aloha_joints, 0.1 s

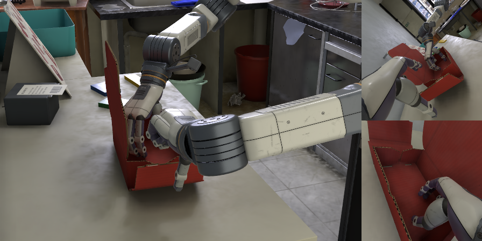R joints 34 21 -61 84 39 -46 16, 519 13 799, -8 14 -99, 78 62 3, 49, tips 15 15 125, 23 78 126, 6 79 125, -10 40 66, -22 39 60. L joints 28 43 -29 66 121 -77 -105, 531 254 897, 17 -54 -83, 2 84 -54, 96, tips 15 12 123, 24 -105 124, 6 -106 126, -10 -40 66, -22 -39 59. Torso joints 788. Base. Camera 733 1047 1311, -24 -89 -39, -96 27 0
[0.481, 0.742, -0.509, 1.143, 2.120, -1.349, -1.829, 1.00, 0.015, 0.012, 0.123, 0.024, -0.105, 0.124, 0.006, -0.106, 0.126, -0.010, -0.040, 0.066, -0.022, -0.039, 0.059, 0.588, 0.369, -1.072, 1.468, 0.674, -0.807, 0.281, 0.51, 0.015, 0.015, 0.125, 0.023, 0.078, 0.126, 0.006, 0.079, 0.125, -0.010, 0.040, 0.066, -0.022, 0.039, 0.060, 0.788, 0.000, 0.000, 0.000]

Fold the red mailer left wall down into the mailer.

[0.487, 0.741, -0.507, 1.117, 2.122, -1.366, -1.843, 0.79, 0.015, -0.002, 0.124, 0.023, -0.092, 0.125, 0.006, -0.095, 0.125, -0.010, -0.040, 0.066, -0.021, -0.039, 0.060, 0.586, 0.355, -1.084, 1.419, 0.697, -0.795, 0.259, 0.54, 0.017, 0.018, 0.125, 0.024, 0.078, 0.126, 0.006, 0.090, 0.128, -0.010, 0.040, 0.065, -0.021, 0.039, 0.059, 0.787, 0.000, 0.000, 0.000]
